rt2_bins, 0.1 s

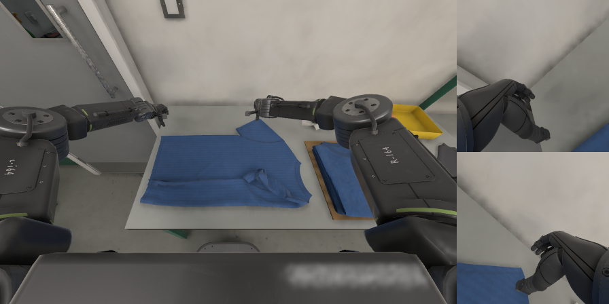R 737 -143 242, 27 0 -96, 96 0 27, 60, tips 13 3 105, 18 76 105, 3 76 105, -11 76 102, -23 77 91. L 707 317 232, 17 0 -99, -99 0 -17, 61, tips 12 -3 105, 18 -75 105, 3 -76 105, -11 -76 102, -23 -77 91. Base. Head 0 54. Camera 131 1 758, 58 0 -82, 0 -100 0

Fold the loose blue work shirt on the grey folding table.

0 128 128 128 128 128 128 64 128 128 128 128 128 128 128 128 128 128 128 128 128 128 128 128 128 128 128 128 128 63 128 128 128 128 128 128 128 128 128 128 128 128 128 128 128 137 128 128 128 128
